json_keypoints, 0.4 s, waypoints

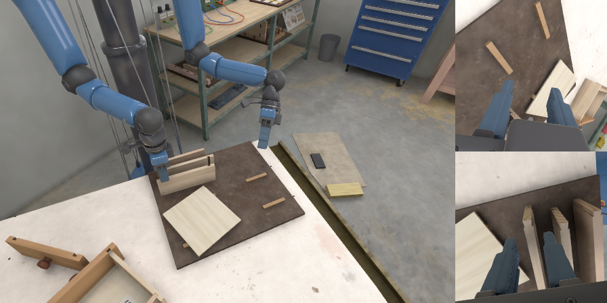R 431 -15 846, 0 0 -100, -100 5 0, 32. L 481 333 886, 50 -41 -76, 58 -49 65, 43. Base. Camera 1039 -53 1511, -65 29 -70, 41 91 0
{"right": {"points": [431.3, -14.6, 965.8, 457.2, -16.1, 845.8, 405.4, -13.3, 845.8]}, "left": {"points": [421.2, 382.5, 977.6, 499.3, 317.3, 906.6, 462.6, 348.6, 865.7]}, "base": [0.0, 0.0, 0.000]}

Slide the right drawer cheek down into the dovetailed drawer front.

{"right": {"points": [431.4, -14.6, 932.9, 457.3, -15.9, 812.9, 405.5, -13.6, 812.9]}, "left": {"points": [421.3, 382.3, 977.7, 499.3, 317.1, 906.6, 462.6, 348.4, 865.7]}}
